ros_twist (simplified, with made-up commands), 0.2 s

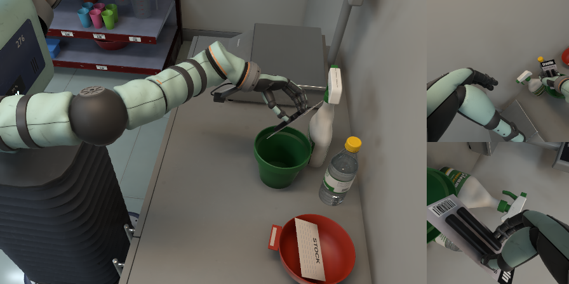R 688 22 242, 66 -55 -52, 65 76 2, 31, tips 13 17 105, 17 60 105, 3 60 105. L 518 164 566, 0 0 -100, -100 0 0, 81, tips 13 10 103, 18 -89 104, 3 -90 105. Camera 593 -580 820, -9 65 -76, 99 14 0

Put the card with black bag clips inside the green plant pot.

right_twist: {linear: {x: 0.047, y: -0.044, z: -0.004}, angular: {x: -0.06, y: -0.05, z: 0.07}}
right_gripper: {position: 0.016}
right_thumb: {thumb_x: 0.000, thumb_y: 0.000, thumb_z: 0.000}
right_index: {index_x: 0.000, index_y: 0.000, index_z: 0.000}
right_middle: {middle_x: 0.000, middle_y: 0.000, middle_z: 0.000}
left_twist: {linear: {x: 0.000, y: -0.002, z: 0.000}, angular: {x: 0.00, y: 0.00, z: 0.00}}
left_gripper: {position: 0.081}
left_thumb: {thumb_x: 0.000, thumb_y: 0.000, thumb_z: 0.000}
left_index: {index_x: 0.000, index_y: 0.000, index_z: 0.000}
left_middle: {middle_x: 0.000, middle_y: 0.000, middle_z: 0.000}
